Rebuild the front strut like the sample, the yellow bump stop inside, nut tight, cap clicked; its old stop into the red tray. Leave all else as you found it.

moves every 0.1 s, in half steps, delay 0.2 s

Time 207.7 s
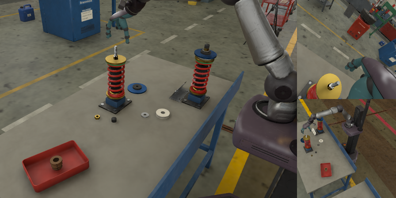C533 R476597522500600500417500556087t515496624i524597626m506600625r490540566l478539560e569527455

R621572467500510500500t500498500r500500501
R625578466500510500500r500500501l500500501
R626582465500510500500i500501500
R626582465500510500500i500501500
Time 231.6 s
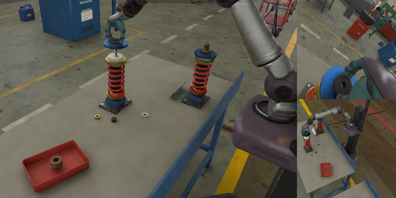C533 R470601524499600500417499555043t515516624i524574626m506574625r490542556l478542551e564532457

R503508503e490508498
R502510501
R502512501
R502512501500500500500
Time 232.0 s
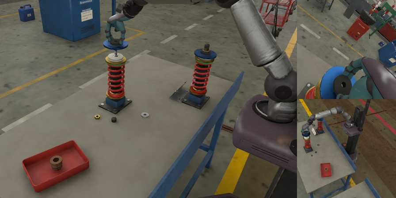C533 R470603525499600500417499555043t515516624i524574626m506574625r490542556l478542551e563532457

R502512501
R503512499
R503514499
R504514500
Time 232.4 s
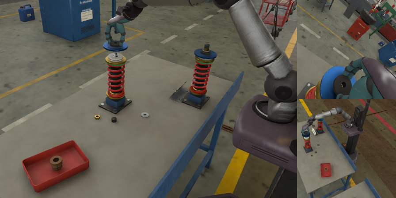C533 R470605525499600500417499555043t515516624i524574626m506574625r490542556l478542551e562533457

R504514500
R504512502
R502512501
R502512501
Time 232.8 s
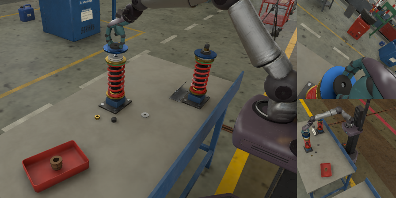C533 R470608525499600500417499555043t515516624i524574626m506574625r490542556l478542551e562534457

R503512499
R503512499
R503512499
R502512501
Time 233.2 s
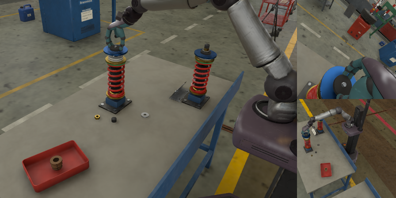C533 R470610525499600500417499555043t515516624i524574626m506574625r490542556l478542551e561534458

R502512501
R504512502
R504514502
R504514502
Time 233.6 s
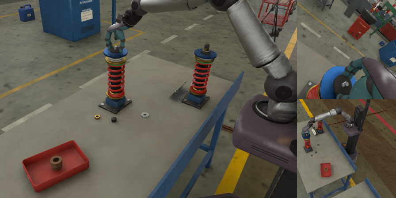C533 R470612525499600501417499555043t515516624i524574626m506574625r490542556l478542551e561535458

R502512501
hold
hold
R503500499
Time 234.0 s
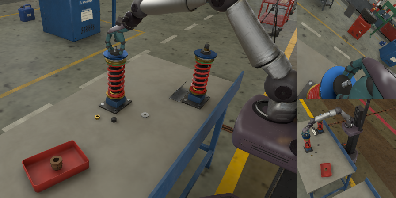C533 R470615525499600500417499555043t515516624i524574626m506574625r490542556l478542551e560535458

hold
hold
hold
Rt501517497i499491498m500492498
Rt500499500i500499500m500499500
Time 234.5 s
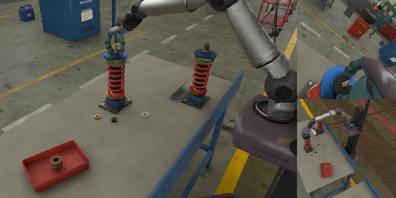C533 R470615525499600501417499555043t515516624i524574626m506574625r490542556l478542551e560535458

Rt500498500i500502500m500502500
Rt500496500i500504500m500504500
Rt500492500i500511500m500511500r500499502l500499501
Rm500510500r500499504l501498505
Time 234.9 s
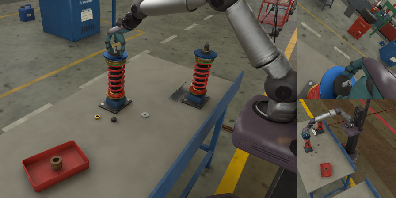C533 R470615525499600501417499555048t515513624i524576626m506576625r490542556l478542551e560535458

Rt500496500i500506500m500506500l500499503
Rt500501500r500499506l501499506
R504498502l501499504
Rr500499505
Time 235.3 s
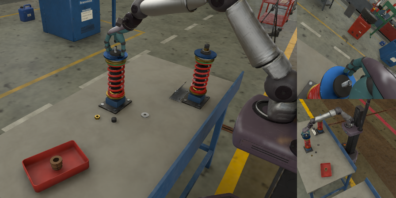C533 R470615525499600501417499555063t515507624i524585626m506585625r490541561l478540555e560535458

Rr500500502
R502496501r500500502l500500501
hold
R503494499
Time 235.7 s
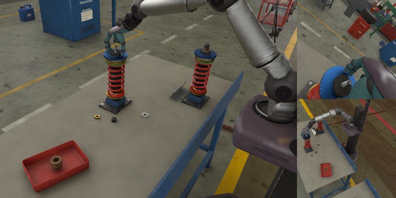C533 R470615525499600500417499555061t515509624i524585626m506585625r490540565l479539559e560535458

hold
hold
hold
hold
